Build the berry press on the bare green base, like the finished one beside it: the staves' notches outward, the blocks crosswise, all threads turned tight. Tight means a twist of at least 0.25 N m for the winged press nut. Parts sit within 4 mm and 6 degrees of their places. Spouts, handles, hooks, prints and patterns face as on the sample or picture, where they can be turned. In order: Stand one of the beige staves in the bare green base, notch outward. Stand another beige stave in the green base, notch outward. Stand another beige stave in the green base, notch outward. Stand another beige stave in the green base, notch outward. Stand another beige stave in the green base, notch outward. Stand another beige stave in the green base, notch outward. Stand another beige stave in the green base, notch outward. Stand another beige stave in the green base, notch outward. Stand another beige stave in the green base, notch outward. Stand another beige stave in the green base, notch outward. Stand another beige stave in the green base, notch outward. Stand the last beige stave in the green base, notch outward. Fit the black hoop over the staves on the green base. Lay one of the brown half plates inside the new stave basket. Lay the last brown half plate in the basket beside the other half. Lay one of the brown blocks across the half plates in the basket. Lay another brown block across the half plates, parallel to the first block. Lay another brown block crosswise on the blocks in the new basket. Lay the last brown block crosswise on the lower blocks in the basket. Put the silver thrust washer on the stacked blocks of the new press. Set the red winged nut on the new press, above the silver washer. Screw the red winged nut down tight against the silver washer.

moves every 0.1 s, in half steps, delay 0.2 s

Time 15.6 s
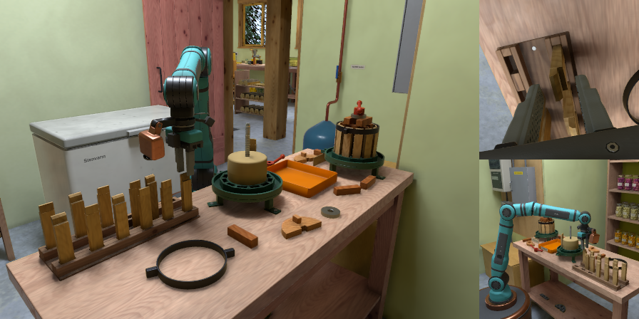C519 R462592475500600500573500432034

R498524502
R500510502
hold
R500498502500500500466
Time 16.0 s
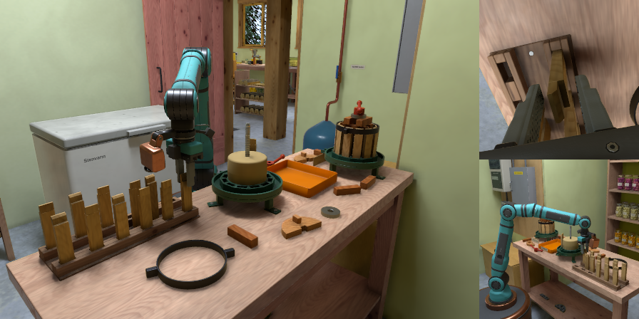C519 R462600475500600500573500432034

hold
hold
hold
R498496502
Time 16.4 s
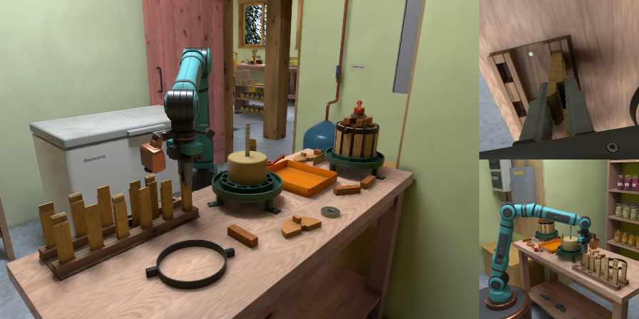C519 R462600475500600500573500432013

R498482502
R500462502
R502438502
R511420502500498500500
R538414504500492500500
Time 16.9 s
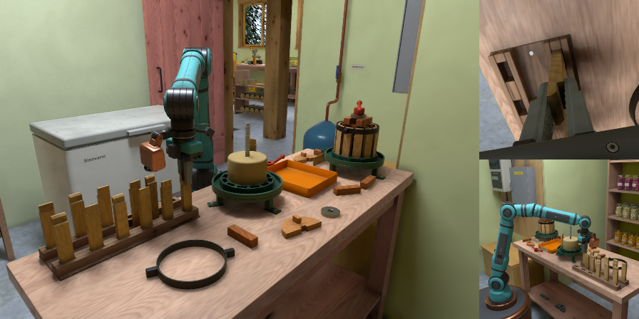C519 R462597475500600500573500432013

R569416507500484500500
R603428509500478500500
R624440511500474500500
R636454512500474500500
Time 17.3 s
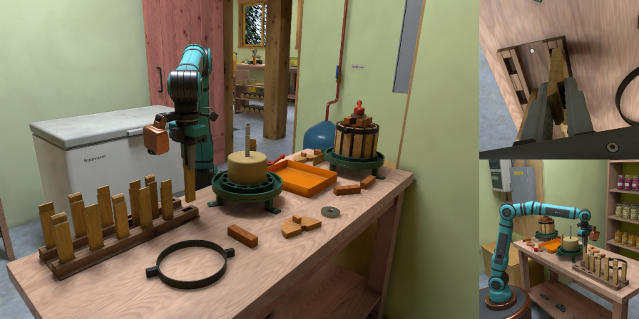C519 R468584476500600500577500436013

R640464513500474498500
R643472516500474498500
R642478521500472498500
R642482527500472498500
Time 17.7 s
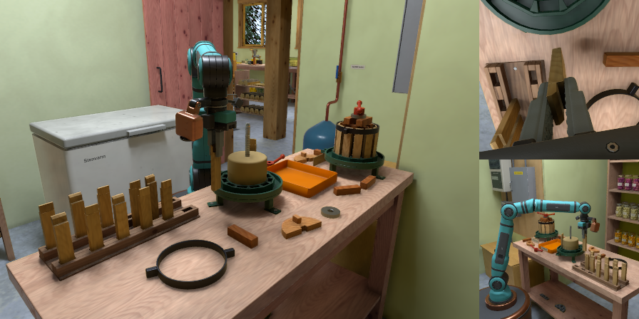C519 R490577477499600500585500448013

R640486538502472498500
R629490555502474498500
R613494571500474498500
R578502589500476498500
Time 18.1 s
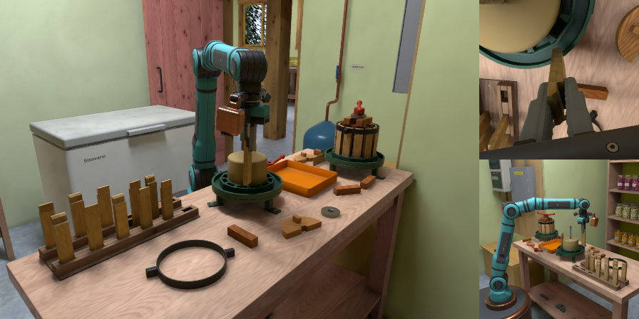C519 R513574482500600500592500462013

R546510600500478498500
R519516590500484498500
R503516569
R497512540500496500500
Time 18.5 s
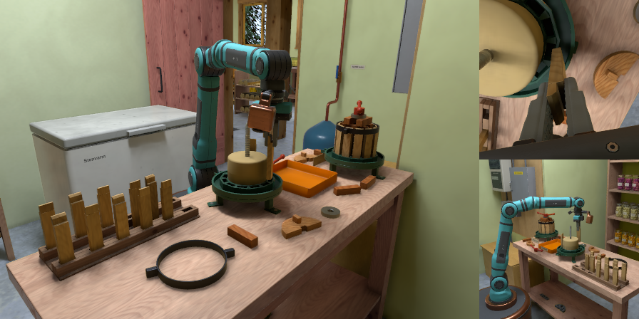C519 R526575495500600500597500474013

R496506519
hold
hold
hold
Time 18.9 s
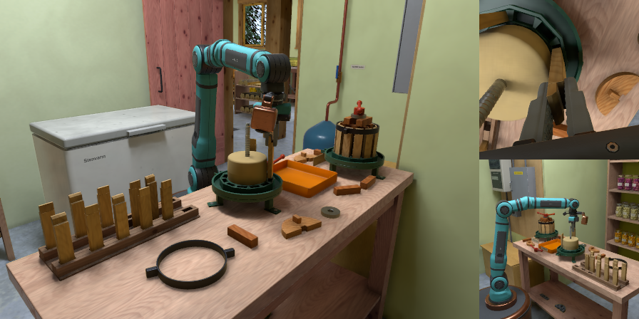C519 R526577502500600499597499477013

hold
hold
R497496503
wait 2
R497506503
R497514503
R497524503
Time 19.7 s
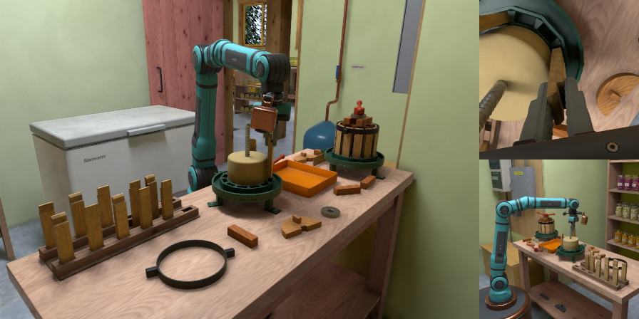C519 R526577502500600500597500477013

R497530503
R497532503
R497530503
R497526503
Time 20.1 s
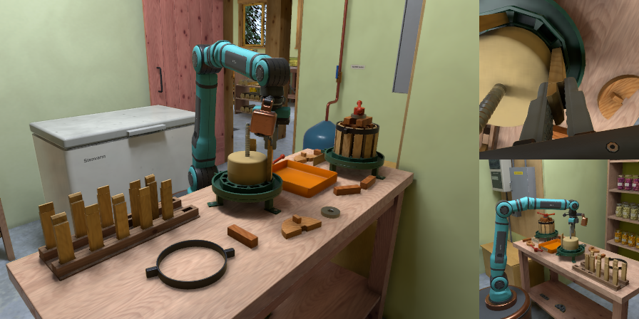C519 R526581502500600500597500477013

R498518502
R498510502
hold
hold
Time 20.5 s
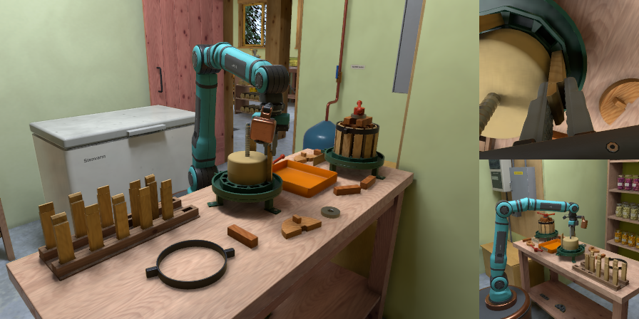C519 R526586502501600499597499477013

hold
R497498503500500500521
hold
hold
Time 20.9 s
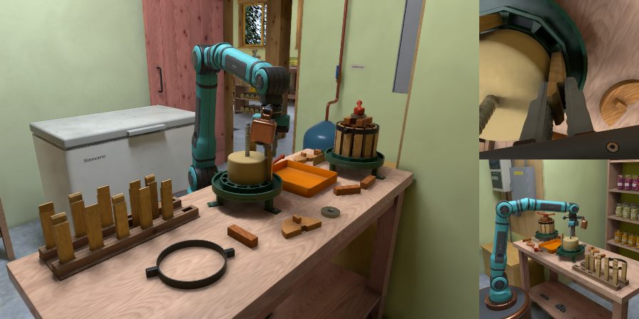C519 R526586502501600500597499477023

R498498502
R498488502
R498472502
R498448500
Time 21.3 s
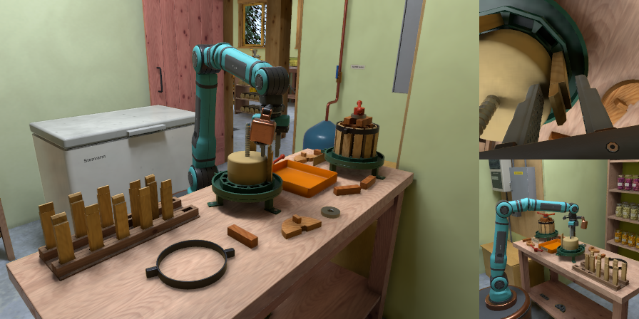C519 R525586502501600500597499477034

R495430497
R482420484500502500500
R457422463500508500500
R425436443500512500500
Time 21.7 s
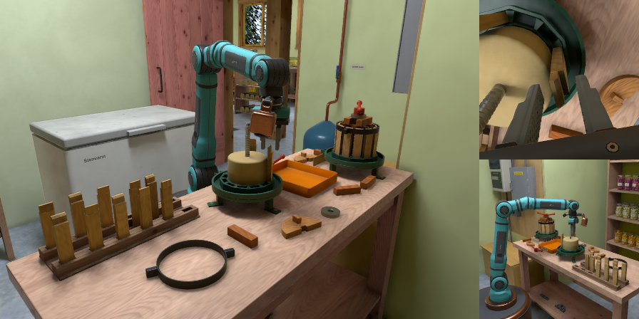C519 R525579502501600499597499477034

R395458434500516500500
R375480436500518500500
R362498445500518500500
R356510455500518500500
